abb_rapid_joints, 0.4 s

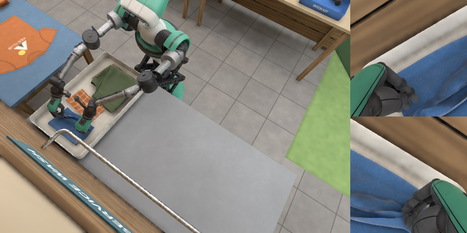R joints 97 7 -109 24 109 -39 12, 778 -108 39, 1 17 -99, 99 11 3, 0, tips 16 49 120, 20 59 126, 3 56 125, -12 52 121, -28 53 109. L joints 106 11 -118 49 85 -40 59, 750 64 50, 5 -17 -98, -99 -11 -3, 0, tips 13 -60 119, 23 -49 125, 3 -47 125, -13 -49 122, -28 -51 109. Torso joints 194. Base. Camera 749 725 1234, -34 -23 -91, -66 75 6
T_ROB_R: MoveAbsJ [97.3,7.1,-109.1,24.3,108.9,-39.4,11.7], vmax, fine, tool0;
T_ROB_R: g_MoveTo 0.0;
T_ROB_R: Set_thumb [15.6,49.5,119.7];
T_ROB_R: Set_index [20.2,59.3,125.9];
T_ROB_R: Set_middle [3.5,56.0,124.7];
T_ROB_R: Set_ring [-12.3,51.6,121.3];
T_ROB_R: Set_little [-27.5,53.0,109.1];
T_ROB_L: MoveAbsJ [105.6,11.3,-117.6,49.0,85.1,-40.2,58.6], vmax, fine, tool0;
T_ROB_L: g_MoveTo 0.0;
T_ROB_L: Set_thumb [12.7,-60.4,119.1];
T_ROB_L: Set_index [22.5,-49.3,125.0];
T_ROB_L: Set_middle [2.6,-46.6,124.7];
T_ROB_L: Set_ring [-12.8,-48.7,121.7];
T_ROB_L: Set_little [-27.9,-50.8,109.4];
Set_torso [194.4];
Set_base [0.0,0.0,0.0];

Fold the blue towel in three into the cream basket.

T_ROB_R: MoveAbsJ [97.6,6.6,-108.4,23.2,109.0,-40.3,11.0], vmax, fine, tool0;
T_ROB_R: Set_thumb [19.6,74.1,104.6];
T_ROB_R: Set_index [19.5,35.8,115.7];
T_ROB_R: Set_middle [4.5,46.6,119.5];
T_ROB_R: Set_ring [-12.3,50.8,121.3];
T_ROB_R: Set_little [-27.4,52.8,109.1];
T_ROB_L: MoveAbsJ [107.0,12.9,-118.3,52.9,83.5,-40.4,61.5], vmax, fine, tool0;
T_ROB_L: g_MoveTo 1.5;
T_ROB_L: Set_thumb [12.2,-38.6,126.1];
T_ROB_L: Set_index [23.2,-55.4,123.7];
T_ROB_L: Set_middle [3.2,-56.1,125.5];
T_ROB_L: Set_ring [-12.9,-54.8,121.5];
T_ROB_L: Set_little [-27.9,-57.2,109.4];
Set_base [0.0,-0.1,0.0];
